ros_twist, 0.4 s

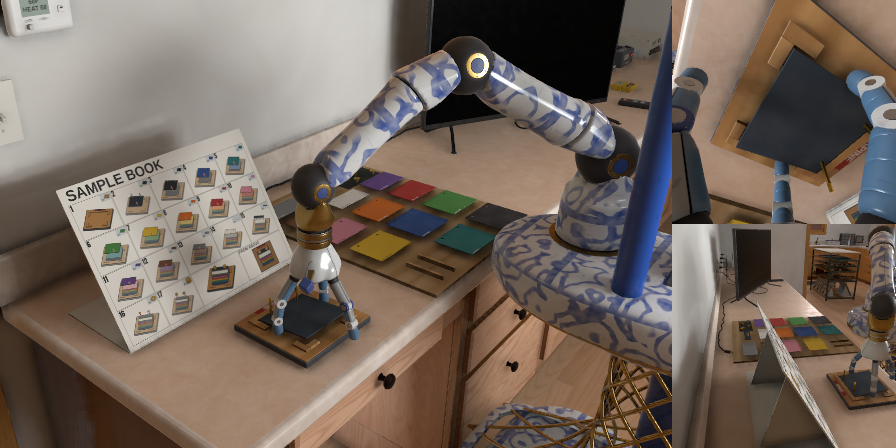R 363 473 794, -3 2 -100, 100 4 -3, 134, tips 0 -82 147, 64 33 148, -63 33 149. Base. Camera -312 1235 1492, 57 -69 -45, -77 -64 1

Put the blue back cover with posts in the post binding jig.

twist: {linear: {x: 0.011, y: -0.001, z: -0.002}, angular: {x: -0.02, y: -0.01, z: 0.00}}
gripper: {position: 0.119}
thumb: {thumb_x: 0.000, thumb_y: 0.000, thumb_z: 0.000}
index: {index_x: 0.000, index_y: 0.000, index_z: 0.000}
middle: {middle_x: 0.000, middle_y: 0.000, middle_z: 0.000}
cmd_vel: {linear: {x: 0.000, y: 0.001}, angular: {z: 0.002}}
